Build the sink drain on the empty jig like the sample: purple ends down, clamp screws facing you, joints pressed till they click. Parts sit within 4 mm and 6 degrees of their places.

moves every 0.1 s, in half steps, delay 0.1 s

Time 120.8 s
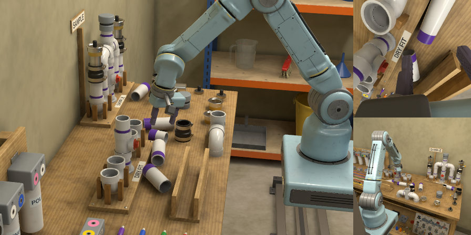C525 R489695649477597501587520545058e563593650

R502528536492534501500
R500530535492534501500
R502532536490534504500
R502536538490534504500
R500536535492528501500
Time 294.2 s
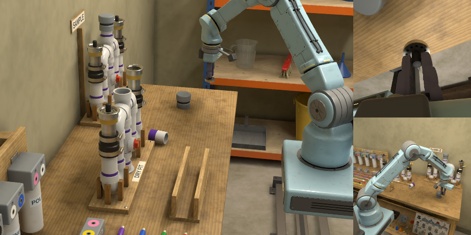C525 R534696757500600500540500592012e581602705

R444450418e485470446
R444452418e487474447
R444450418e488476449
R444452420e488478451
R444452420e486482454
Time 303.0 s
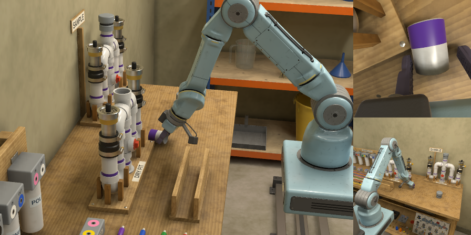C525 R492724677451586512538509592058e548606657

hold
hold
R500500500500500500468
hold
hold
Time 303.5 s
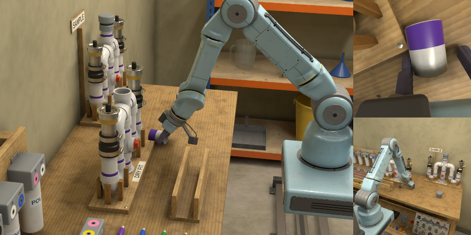C525 R492724677451586512538509592056e548606657

hold
hold
hold
R500498500
R500472500
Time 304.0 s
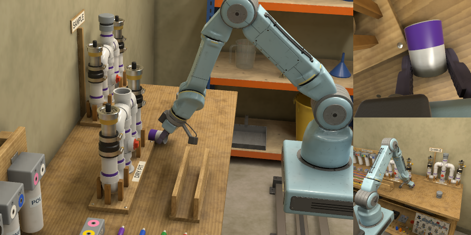C525 R492724677451586512538509592041e548606657

R500440500
R504422497493506497500
R507424493485516494500
R516434485479522493500
R524448476477526494500
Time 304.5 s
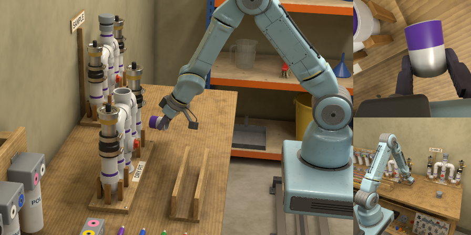C525 R494707676454588509545514588041e563594662

R528458473475526494500
R527462469475528494500
R521462470477528494500
R513460467477528494500
R505460469477528494500
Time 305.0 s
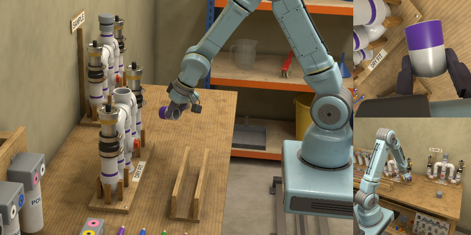C525 R500696667460592500567529568041e575587664

R499460470477528494500
R493458471477528496500
R491460473479528495500
R489462471479530495500
R489462471477530498500
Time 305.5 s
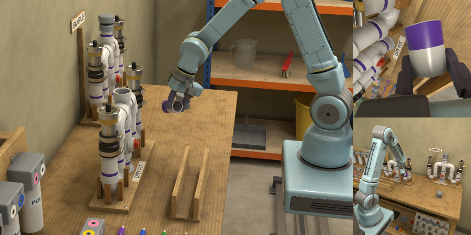C525 R499684659463593491584537539041e580584662

R488462474477530498500
R486462474477530498500
R484462474478528500500
R486462474478528500500
R484460474478528500500
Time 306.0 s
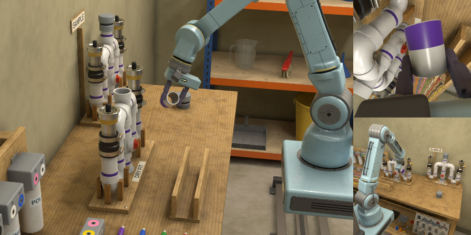C525 R496674652461590482591541505041e583582659

R484462474478528500500
R482462475478528500500
R482462475476528500500
R480462475476528502500
R480462475474528502500
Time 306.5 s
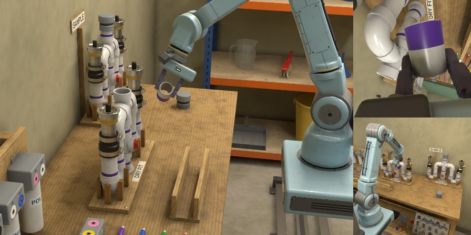C525 R491663645455585474588538472041e585581657

R480460475474526502500
R478460475474526502500
R477460473474524502500
R473460474472524505500
R471458474470524505500
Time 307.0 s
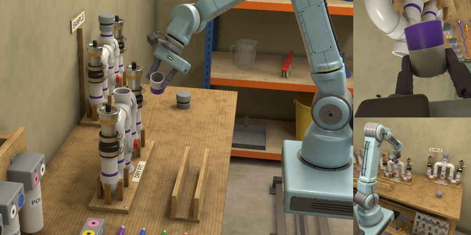C525 R485652638445577466577529443041e587580655

R469458475470522505500
R464460478471520507500
R458464481471520507500
R449474488469518507500
R442486495469516507500
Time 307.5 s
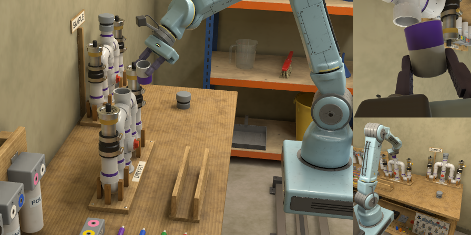C525 R475642632434563459561513422041e583582656

R444504503473514507500e456524538
R452520504477510508500e457526546
R470530505487506506500
R486530502
R498518500500500500500
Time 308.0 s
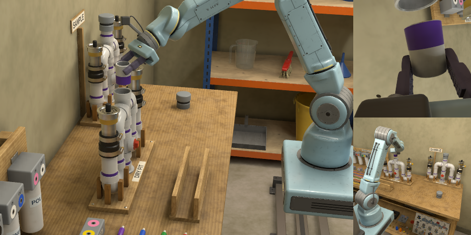C525 R462646632427550454553500415041e574588665

R500508500
hold
R500500500
hold
R500504500
R502510500
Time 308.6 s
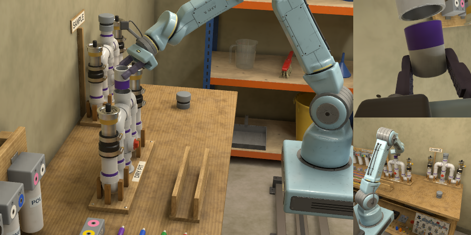C525 R462647632427550454553500415041e573588665

R502514500
R500512500
R500514498
R500516500
R500518502
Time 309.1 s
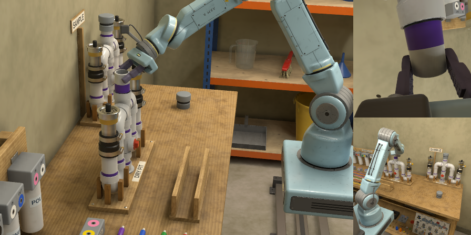C525 R462651632427550454553500415041e571589667

R500518500
R500518500
R498520500502500500500
R496520501504500497500
R494528501506500497500
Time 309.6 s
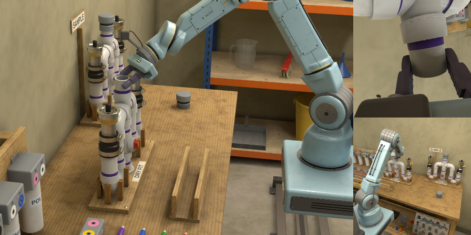C525 R463654632427550454553500415040e570591669

R494534501
R492538501508500497500
R492538501
R492538501
hold
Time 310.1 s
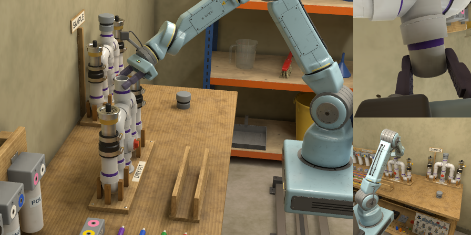C525 R462655632427550454553500415040e569591669

hold
R496524501506500499500
R498512500504500499500
R498504500502500500500
R500498500500500500500
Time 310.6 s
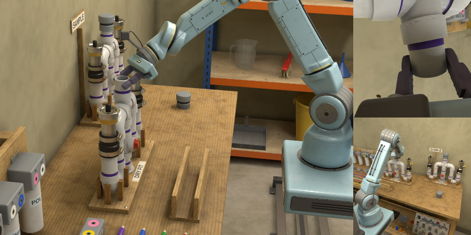C525 R462655632427550454553500415040e570591669

hold
hold
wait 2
R500498500500500500531
hold
hold
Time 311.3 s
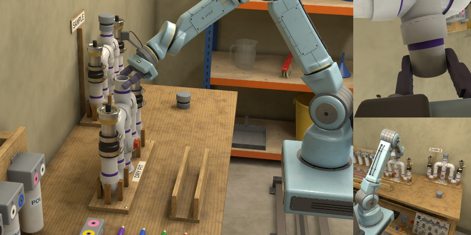C525 R462654632427550454553500415046e570590669

hold
hold
hold
R500500502
R501500504
R514490514
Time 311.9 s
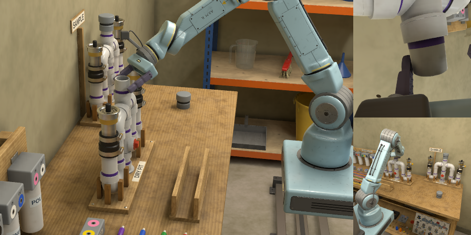C525 R462654632427550454553500415072e570590669

R539474526
R561460538502500500500
R572452545504500499500
R572460557510496498500
R567480572521492494500
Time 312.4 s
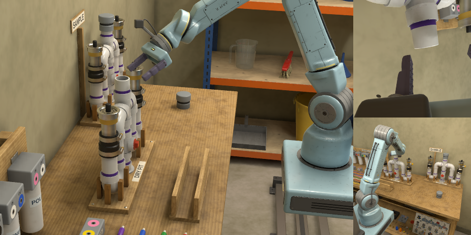C525 R476645641427551455553502415072e588581665

R553508586529490491500
R536534591533490488500
R522552596533488488500
R517558592533486488500
R517556590533486488500
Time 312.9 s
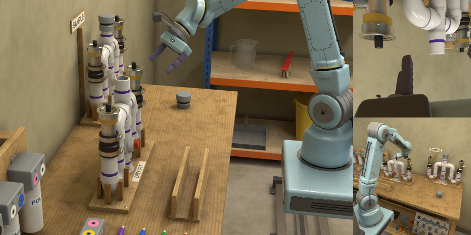C525 R488651665436568464562519424072e591581668

R517552588532484487500e479514532
R516552586532484485500e477516534
R514550585530484485500e474518529
R516550583528482485500
R516550583528482485500
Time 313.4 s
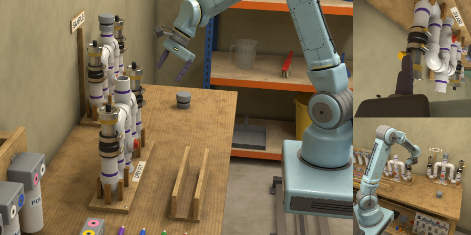C525 R492666689450584478576530442072e584585676

R516548583528482485500
R515548581528480483500
R518548582525480482500
R518548582525480482500
R516548585523480480500
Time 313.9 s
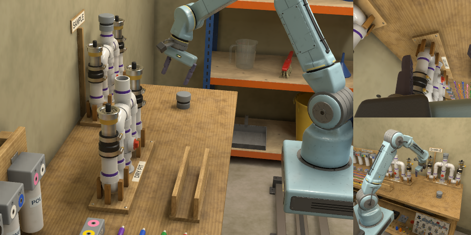C525 R497679712468594493590528466072e576592683

R516550586523480480500
R519552588521478480500
R519552590521478478500
R518554594521480478500
R517554592519480479500
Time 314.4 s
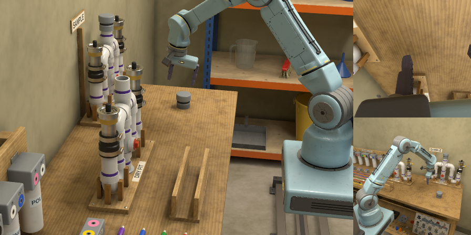C525 R502693736487599508599514490072e565604692

R518554582515482481500e470552541
R513556567512486484500
R508548545507492491500
R502538526
R502524512
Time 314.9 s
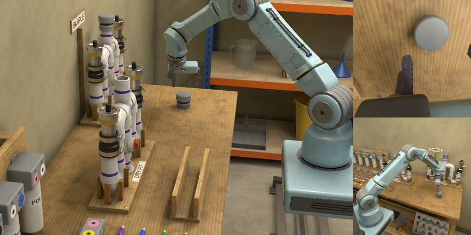C525 R506707754499599517600500504072e559615701

hold
hold
hold
hold
R498512502
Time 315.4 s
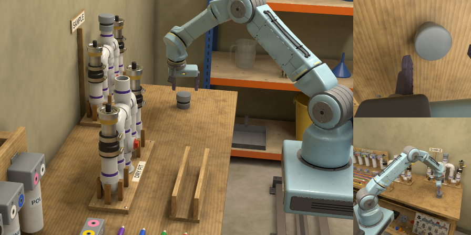C525 R506709755499599517600500504072e559616701

R499528504
R499540508
R501544508
R505532505
R509518503
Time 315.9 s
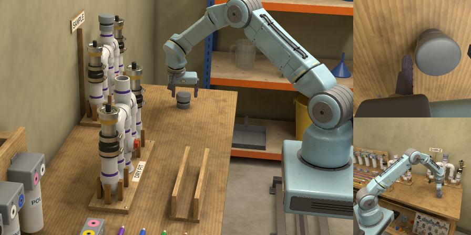C525 R506718757499599517600500504072e556621704

hold
hold
R500500500502500500500
hold
R500500500500500500500
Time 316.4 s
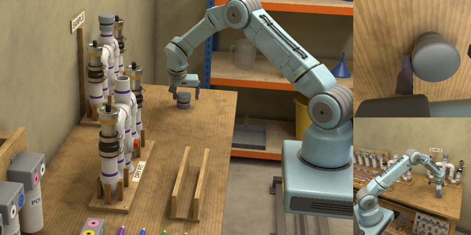C525 R507719757499598518600500504072e556621704

R500500500500500500468
hold
hold
hold
hold
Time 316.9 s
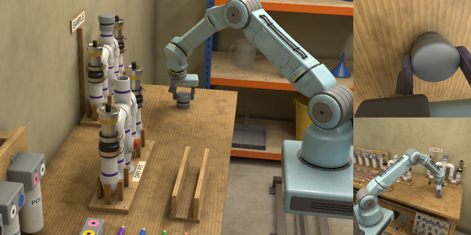C525 R507719757499598518600500504054e556621704

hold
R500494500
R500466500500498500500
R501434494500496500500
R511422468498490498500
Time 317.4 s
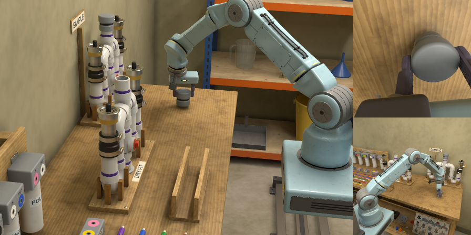C525 R507712756499598518600500505054e558617702

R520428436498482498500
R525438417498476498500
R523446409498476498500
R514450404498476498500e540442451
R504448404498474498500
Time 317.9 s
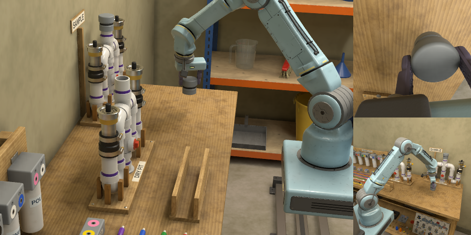C525 R512695735496599516597500525054e569599689

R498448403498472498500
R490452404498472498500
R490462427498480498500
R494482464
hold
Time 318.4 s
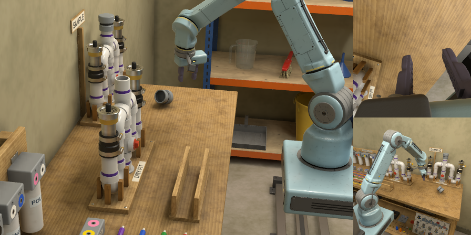C525 R511684714495599514590499544040e575590678

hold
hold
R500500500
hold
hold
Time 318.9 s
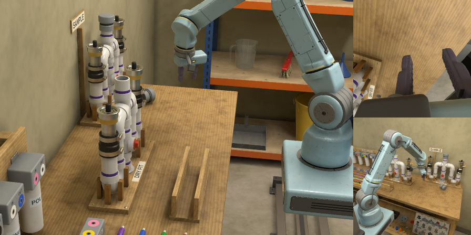C525 R511684714495599513590499544040e575590678

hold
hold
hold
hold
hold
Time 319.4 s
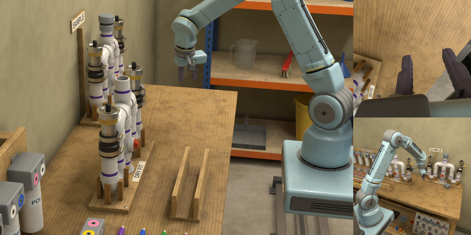C525 R511684714495599513590499544040e575590678

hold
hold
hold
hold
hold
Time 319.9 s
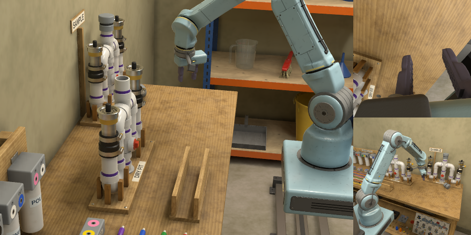C525 R511684714495599513590499544040e575590678

hold
R496494503500500500532
R491488506
R480500512496504503500
R472514517493510507500
R476518516493512507500
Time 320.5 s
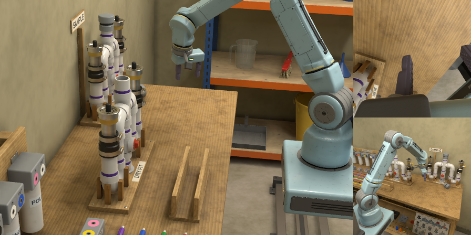C525 R507685717493599511591502541072e573592681

R486510511495508505500
R493504505496504503500
hold
R500500498
hold
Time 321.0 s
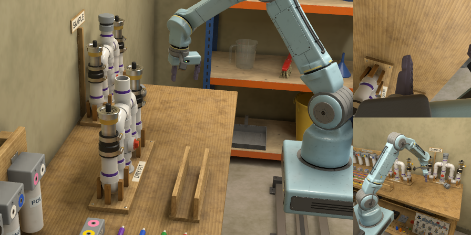C525 R505686718491599508593506537072e572594683

hold
hold
B500497500
B500487500
R500500502 B500474500
B500461500
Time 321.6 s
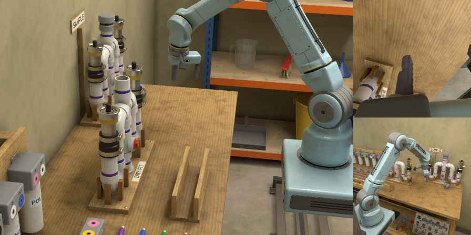C525 R505686723491599509593505537072e573594688

B500450500
B500444501
B500442501
B500443500
B500448500
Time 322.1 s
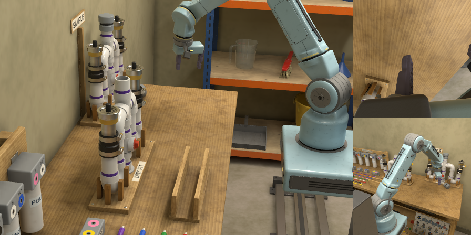C525 R509686753491599508593506537072e577594717

B500456500
B500467500
B500480500
B500492500
hold
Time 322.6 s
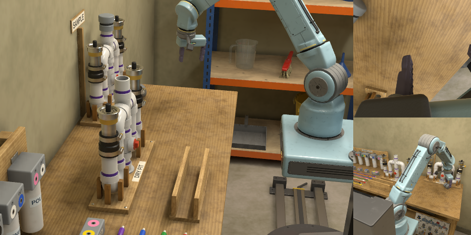C525 R511686769491599508593506537072e579594733

hold
hold
hold
hold
R492506503496506503500
R485510509491512508500
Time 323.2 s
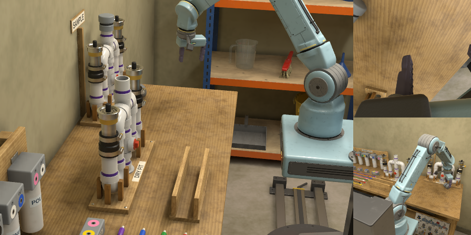C525 R511686768490599508593506536072e578594733

R478516514486516511500
R472518517482522513500
R468522517480524513500
R469522519478526514500
R469522519476526514500
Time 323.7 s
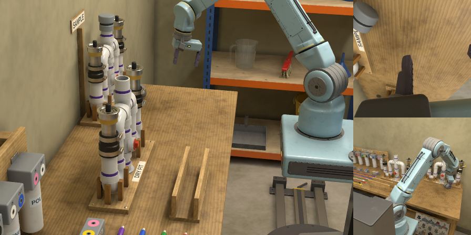C525 R504691772480598496597520516072e576601743

R468522517476526512500
R468520517475526510500
R470520517473526511500
R470520517473526511500
R470520517473524509500
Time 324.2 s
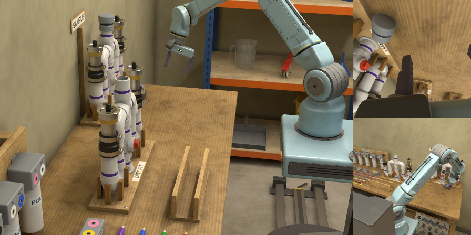C525 R496697777467592479594531485072e574611754

R470520515471522507500
R471520519471524507500
R468520517471524507500
R468520515470522505500
R468522517468520503500
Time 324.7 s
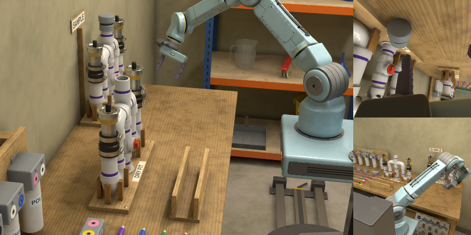C525 R487702782455582464585528457072e571624764

R466524516468520503500
R464524516468520503500
R464526514468518501500
R466528514474514500500
R467528510480510499500
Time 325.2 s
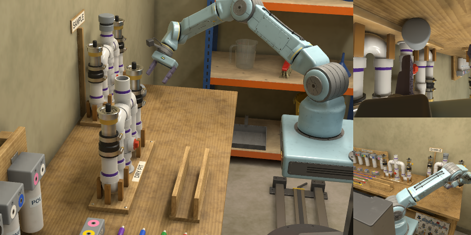C525 R477709786446568450575513435072e566642771

R470524503488506500500
R475522498
R487512496
hold
hold
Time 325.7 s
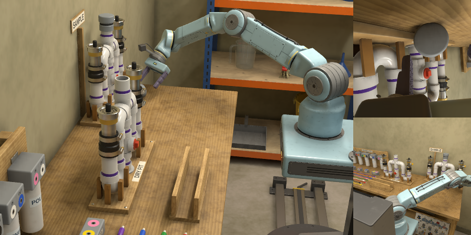C525 R471714787444564448573508432072e562650771

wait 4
R500500498
hold
hold
hold
R491508493
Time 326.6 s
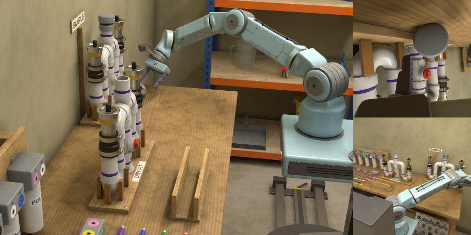C525 R471714786444564448573508432072e562650771

R484516487498500502500
R479522481
R481522483
R479522481
R481522483
